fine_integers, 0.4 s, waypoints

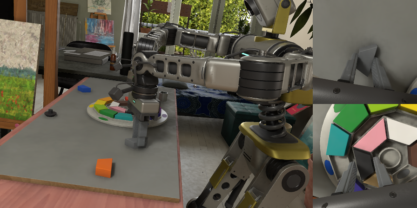R 464 -28 947, 10 9 -99, 33 -94 -5, 34. L 469 200 935, 0 0 -100, 24 -97 0, 28. Base. Camera 576 956 1266, -18 -94 -29, -98 15 12
46363,-2775,94673,-30256,-5135,-1721,3390,46896,20003,93489,-31171,-3780,24,2790,0,0,0

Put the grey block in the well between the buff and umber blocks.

48385,-6021,98252,-30758,-3082,-1915,4790,46698,16583,98210,-31346,-2186,-13,2588,-1,-2,-3
